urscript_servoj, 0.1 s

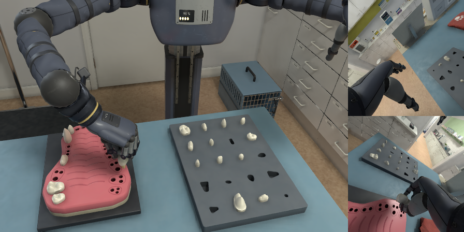R joints 84 46 -85 73 119 -71 -65, 592 -224 133, 0 0 -100, 8 100 0, 11, tips 15 28 124, 15 64 126, 7 43 67, -10 41 60, -21 40 54. L joints 83 55 -51 108 68 -98 43, 546 274 324, 0 0 -100, -100 0 0, 96, tips 15 12 123, 21 -106 124, 4 -106 125, -13 -107 122, -28 -104 102. Torso joints 738. Base. Camera 1133 -159 682, -77 8 -63, 8 100 2
servoj([1.4600, 0.8095, -1.4786, 1.2740, 2.0695, -1.2396, -1.1285]) # right
rq_move(226) # right
set_thumb([0.015, 0.028, 0.124]) # right
set_index([0.015, 0.064, 0.126]) # right
set_middle([0.007, 0.043, 0.067]) # right
set_ring([-0.010, 0.041, 0.060]) # right
set_little([-0.021, 0.040, 0.054]) # right
servoj([1.4541, 0.9547, -0.8845, 1.8814, 1.1849, -1.7138, 0.7516]) # left
rq_move(0) # left
set_thumb([0.015, 0.012, 0.123]) # left
set_index([0.021, -0.106, 0.124]) # left
set_middle([0.004, -0.106, 0.125]) # left
set_ring([-0.013, -0.107, 0.122]) # left
set_little([-0.028, -0.104, 0.102]) # left
set_torso([0.738])
set_base([0.000, 0.000, 0.0000])

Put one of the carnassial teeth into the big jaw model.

servoj([1.4387, 0.9098, -1.4447, 1.2321, 2.0889, -1.3062, -1.2082]) # right
rq_move(255) # right
set_thumb([0.016, 0.034, 0.124]) # right
set_index([0.016, 0.059, 0.124]) # right
set_ring([-0.010, 0.042, 0.059]) # right
servoj([1.4549, 0.9543, -0.8845, 1.8802, 1.1848, -1.7145, 0.7506]) # left
set_base([0.000, 0.000, -0.0003])
